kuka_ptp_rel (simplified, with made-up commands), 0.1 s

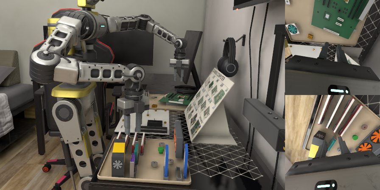R joints -13 66 -6 119 61 -86 -104, 301 -373 867, -1 0 -100, 74 67 -1, 37. L joints 100 44 -122 83 -79 66 -65, 502 285 936, 0 0 -100, 99 -15 0, 26. Torso joints 477. Base. Camera 393 -1267 1228, -6 97 -25, 100 7 2

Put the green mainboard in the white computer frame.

R: PTP_REL {A1 7.33, A2 -4.12, A3 -6.01, A4 -3.04, A5 -2.59, A6 -2.11, A7 -5.63}
L: PTP_REL {A1 -2.33, A2 0.17, A3 -0.27, A4 -3.81, A5 0.75, A6 -1.40, A7 0.66}
